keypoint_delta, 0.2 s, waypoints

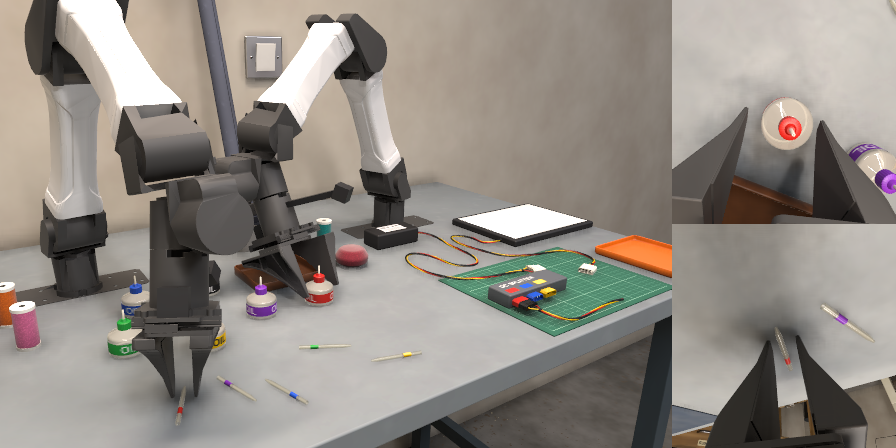R -158 348 534, 1 95 -32, 99 3 13, 21. L -22 336 782, 31 90 -29, -67 -1 -74, 60. Camera 362, 0 30 95, 100 -1 0

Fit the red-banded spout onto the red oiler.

R500500500506501500497500498 L500501500503499503497499497
